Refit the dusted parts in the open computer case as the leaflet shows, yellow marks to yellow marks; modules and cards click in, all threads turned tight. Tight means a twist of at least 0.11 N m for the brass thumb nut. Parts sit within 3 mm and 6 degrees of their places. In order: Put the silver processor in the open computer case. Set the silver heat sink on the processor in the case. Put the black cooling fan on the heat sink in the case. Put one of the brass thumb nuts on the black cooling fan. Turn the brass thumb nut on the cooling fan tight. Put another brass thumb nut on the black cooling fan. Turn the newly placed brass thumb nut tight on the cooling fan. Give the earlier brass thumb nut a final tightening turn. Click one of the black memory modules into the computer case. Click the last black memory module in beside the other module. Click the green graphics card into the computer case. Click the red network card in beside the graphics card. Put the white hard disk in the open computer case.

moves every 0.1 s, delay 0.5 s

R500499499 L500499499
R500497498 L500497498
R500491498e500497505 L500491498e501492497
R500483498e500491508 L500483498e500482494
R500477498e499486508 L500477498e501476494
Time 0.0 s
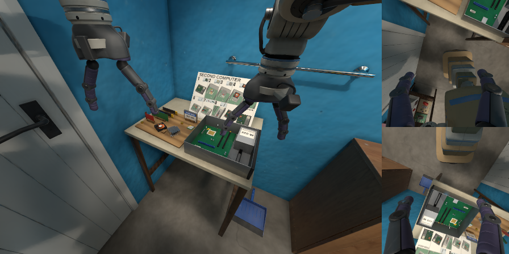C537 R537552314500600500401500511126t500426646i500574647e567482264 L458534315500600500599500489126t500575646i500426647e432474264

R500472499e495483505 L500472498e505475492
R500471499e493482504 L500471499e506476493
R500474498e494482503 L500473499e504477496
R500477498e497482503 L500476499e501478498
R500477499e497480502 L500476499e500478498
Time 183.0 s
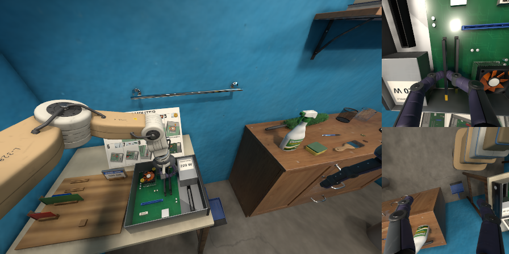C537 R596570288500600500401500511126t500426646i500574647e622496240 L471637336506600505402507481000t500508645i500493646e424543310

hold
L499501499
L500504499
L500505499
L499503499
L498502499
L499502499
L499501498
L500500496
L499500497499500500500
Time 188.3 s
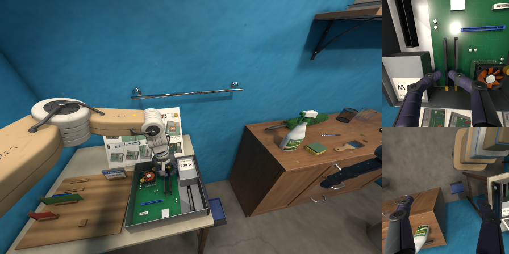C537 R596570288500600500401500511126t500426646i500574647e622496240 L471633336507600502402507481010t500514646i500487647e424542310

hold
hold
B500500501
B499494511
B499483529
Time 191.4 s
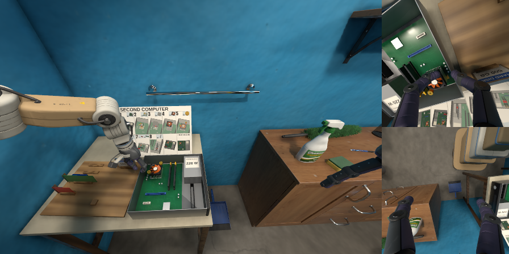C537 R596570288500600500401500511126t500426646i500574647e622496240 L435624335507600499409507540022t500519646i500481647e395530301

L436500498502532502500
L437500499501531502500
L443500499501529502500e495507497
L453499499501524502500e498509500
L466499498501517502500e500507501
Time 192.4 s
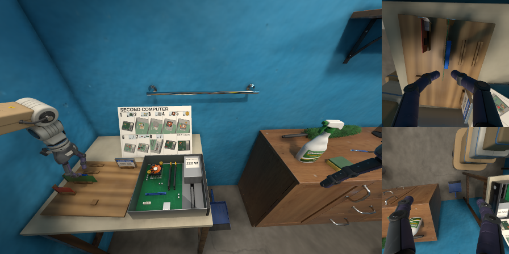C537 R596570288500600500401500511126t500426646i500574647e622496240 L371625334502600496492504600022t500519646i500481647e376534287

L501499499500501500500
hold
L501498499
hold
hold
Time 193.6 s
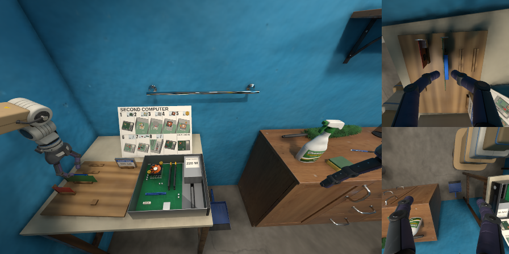C537 R596570288500600500401500511126t500426646i500574647e622496240 L365625334500600497502503600022t500519646i500481647e376535287

L501508499
L501515499
L501518499
L500517499
L500511498501499500500
L501505498
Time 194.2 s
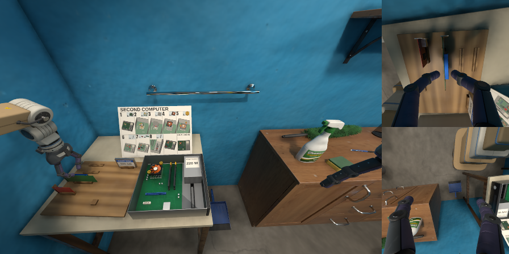C537 R596570288500600500401500511126t500426646i500574647e622496240 L366627334500600497502503600022t500519646i500481647e376535287

hold
hold
hold
hold
L500499499t500495500i500505500
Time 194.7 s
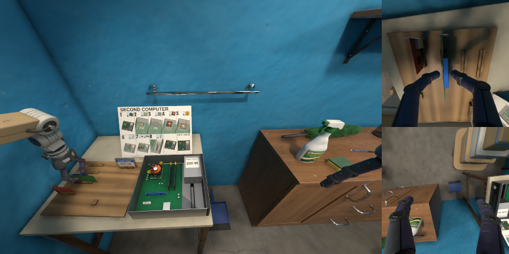C537 R596570288500600500401500511126t500426646i500574647e622496240 L366635334500600497501503600022t500519646i500481647e377540288

L500499500
Lt500495500i500505500
Lt500495500i500505500
Lt500495500i500505500
Lt500495500i500501500
Lt500496498i500509496
Lt500487493i500522489
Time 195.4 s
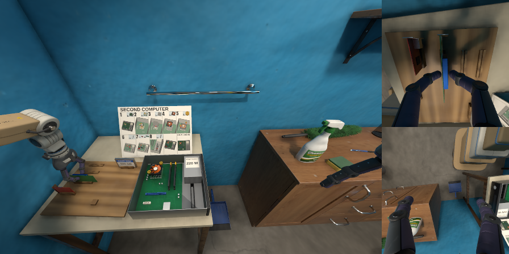C537 R596570288500600500401500511126t500426646i500574647e622496240 L366635335500600497501503600014t500515646i500485647e377540288

L500498499t500480488i500534480
L500492499t500478487i500534479
L501484499t500478488i500534479
L501470499
L502458498
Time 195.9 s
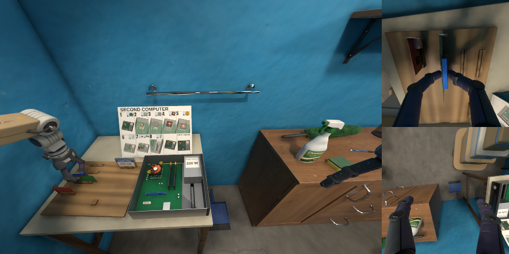C537 R596570288500600500401500511126t500426646i500574647e622496240 L366635335500600497501503600008t500511646i500487647e377540289

L506453497
L512456496
L525467495499500501500
L538480493
L551490492499499501500e504492502
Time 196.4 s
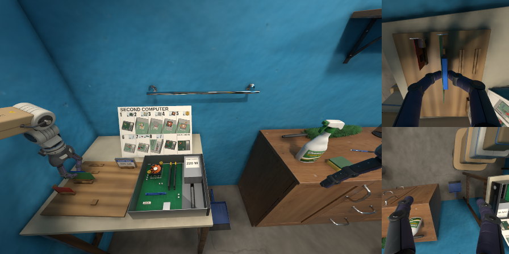C537 R596570288500600500401500511126t500426646i500574647e622496240 L366627335500600498501502600005t500510645i500488646e376537287

L560496490e508488505
L565498488499499500500
L567498488499499500500e519490516
L566499488499498500500e525490520
L566499488499498500500e529490522
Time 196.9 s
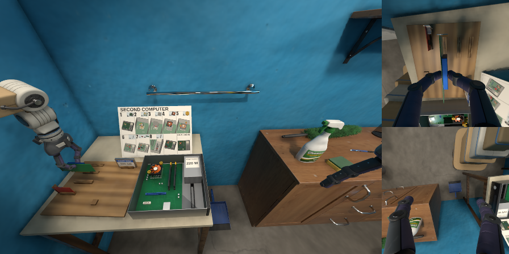C537 R596570288500600500401500511126t500426646i500574647e622496240 L377611333499600498501503600005t500510645i500488646e374528284

L566499488499499500500
L566499488499499500500
L565499489e544492523
L564500489499499500500e550490521
L560500489500499500500e549495518
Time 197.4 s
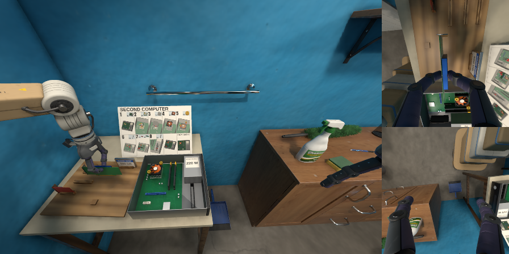C537 R596570288500600500401500511126t500426646i500574647e622496240 L409610328497600497499503600005t500510645i500488646e381522289

L554504490500499500500e544502515
L541514492500499500500
L528525494
L514535497
L504539498
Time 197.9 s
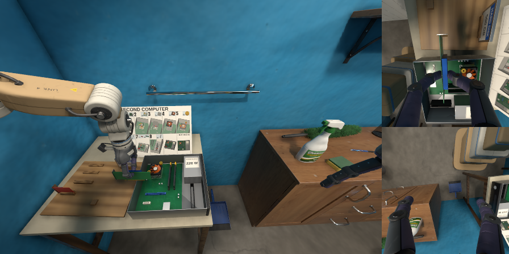C537 R596570288500600500401500511126t500426646i500574647e622496240 L443611323495600496497504600005t500510645i500488646e401518300

L500532499500500499500
L498519499
L499508499
hold
hold
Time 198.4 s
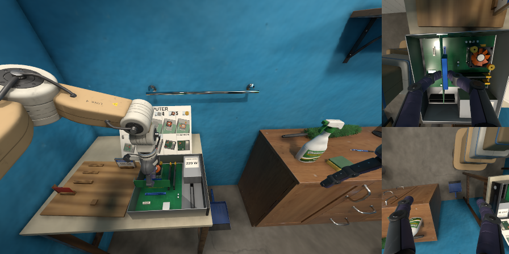C537 R596570288500600500401500511126t500426646i500574647e621496240 L459623321494600496496504600005t500510645i500488646e418524307

hold
hold
hold
hold
hold
hold
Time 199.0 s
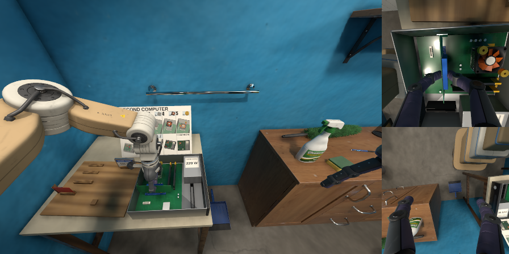C537 R596570288500600500401500511126t500426646i500574647e622496240 L459631321495600496496504600005t500510645i500488646e419532309

L497499499
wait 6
L497502500
L494504500
L495505500
L497504499
L499502499
L500501499
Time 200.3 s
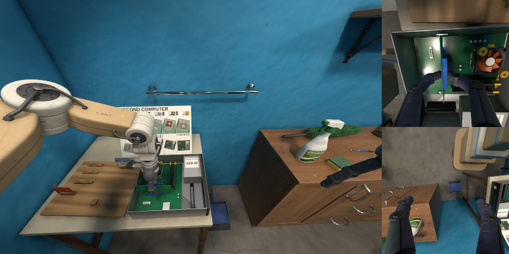C537 R596570288500600500401500511126t500426646i500574647e622496240 L458631321495600496496504600005t500510645i500488646e419532308

L501500499
L502500499
L500500499500499499500
L498500499500499498500
L497500499501500496500
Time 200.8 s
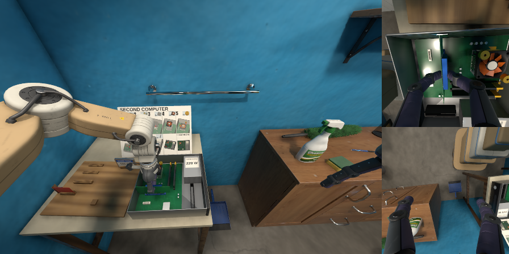C537 R596570288500600500401500511126t500426646i500574647e622496240 L457633321495600496496504600005t500510645i500488646e418533309

L496501499501500496500
L497501499
L498501499
hold
hold
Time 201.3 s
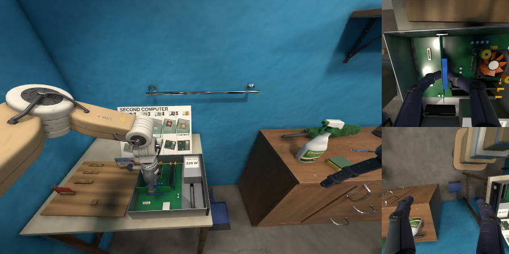C537 R596570288500600500401500511126t500426646i500574647e622496240 L457634321496600496495504600005t500510645i500488646e418534309

L499501499
L499502499
L499503499
L499504499
L499505499
L499506499
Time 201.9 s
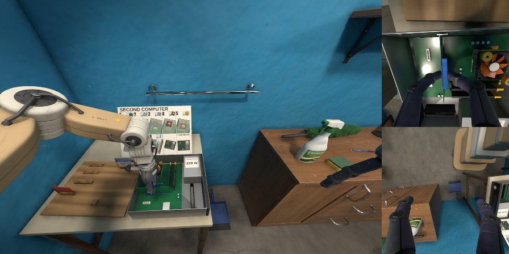C537 R596570288500600500401500511126t500426646i500574647e622496240 L457635321500600496495504600005t500510645i500488646e415535308

L499507499
L498507498
L498508498
hold
L498508499
hold
L498505498
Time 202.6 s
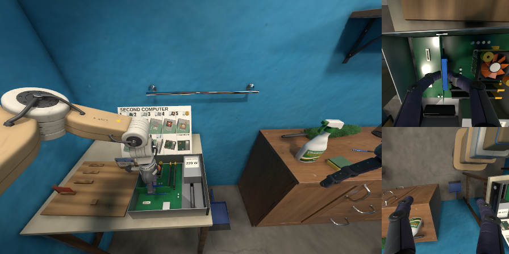C537 R596570288500600500401500511126t500426646i500574647e621496241 L457636322500600496495504600005t500509644i500488646e415535309

L499502498
L499500498
L499498498
L499497498
L499497499
L499497499
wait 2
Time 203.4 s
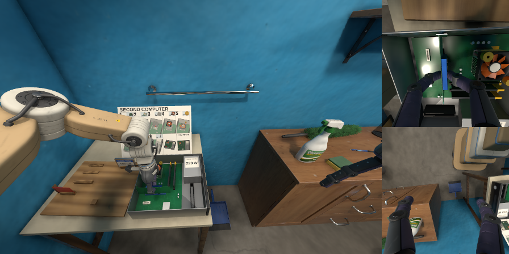C537 R596570288500600500401500511126t500426646i500574647e621496241 L457635321500600496495504600005t500509644i500488646e415535308

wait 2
L499498499t500489495i500519492
L499499499t500499500i500501500
Lt500502500i500498500
Lt500503500i500497500
Li500498499
hold
L499498499i500501500
L499493499t500501500i500500501
L498486499t500502501
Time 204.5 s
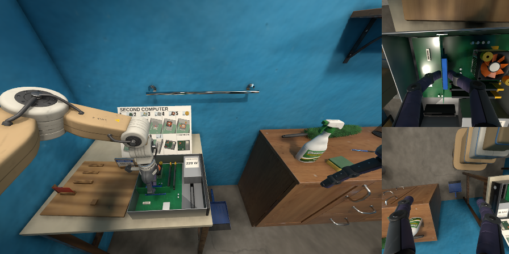C537 R596570288500600500401500511126t500426646i500574647e622496240 L457635321500600496495504600009t500512645i500486647e415535308

L494478499
L487473498
L474478498499501500500t500501500
L462488498
L449495499500501500500
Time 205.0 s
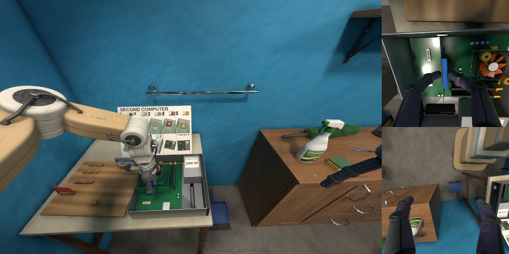C537 R596570288500600500401500511126t500426646i500574647e622496240 L457634321499600496495504600013t500514645i500485647e414534308

L440498499
L437499498500501500500
L437499498500502500500
L437499499e463500472
L437499499500501501500e468500472
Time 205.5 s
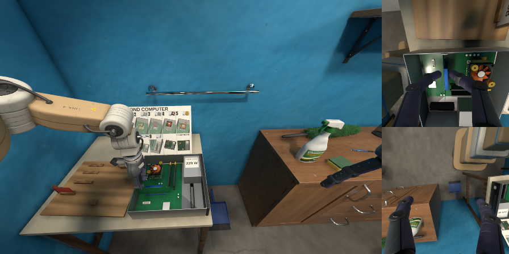C537 R596570288500600500401500511126t500426646i500574647e622496240 L444625321500600496496504600015t500516646i500485647e404528305

L436499498500501501500e469508471
L437499498
L437499498500501501500
L437499498500502501500
L439498499
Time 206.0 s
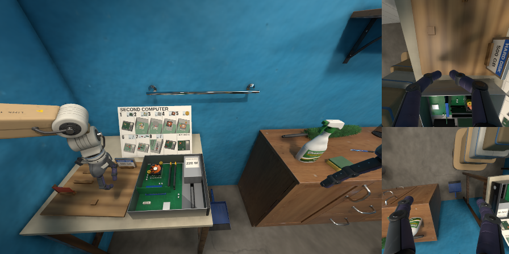C537 R596570288500600500401500511126t500426646i500574647e622496240 L412624321500600496498504600015t500516646i500485647e381528291

L441498499
L449498499501501501500
L459498499
L475499500
L487500500
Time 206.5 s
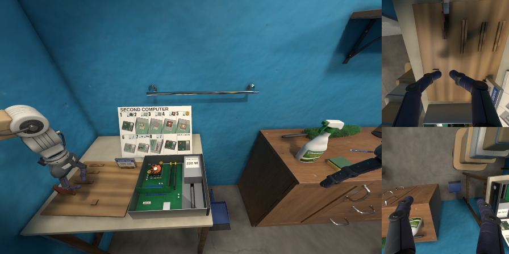C537 R596570288500600500401500511126t500426646i500574647e622496240 L380625320501600496501504600015t500516646i500485647e368533276

L496500499
hold
hold
hold
hold
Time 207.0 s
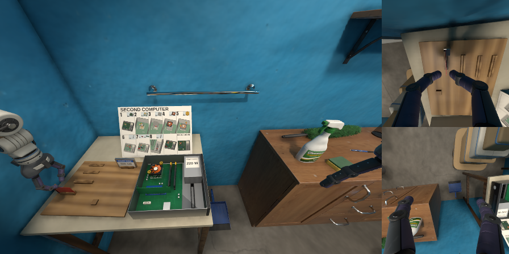C537 R596570288500600500401500511126t500426646i500574647e622496240 L359625320501600497502503600015t500516646i500485647e365534273

hold
hold
L502498499
hold
L502498499
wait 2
L501503499
